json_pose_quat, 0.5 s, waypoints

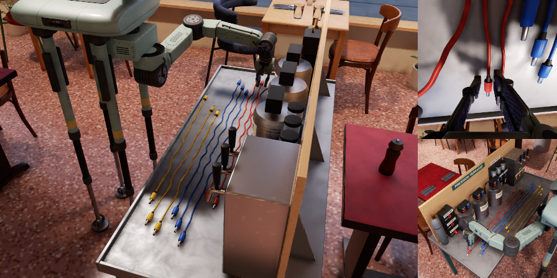R 638 391 22, -7 22 -97, -100 2 7, 25. Base. Camera 880 -1229 922, -24 75 -62, 95 31 0
{"arm": {"position": [0.638, 0.391, 0.022], "rotation": [0.054, -0.692, 0.713, 0.105], "gripper": 0.025}, "base": [0.000, 0.000, 0.000]}

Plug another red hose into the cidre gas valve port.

{"arm": {"position": [0.639, 0.391, 0.021], "rotation": [0.055, -0.692, 0.713, 0.104], "gripper": 0.000}}
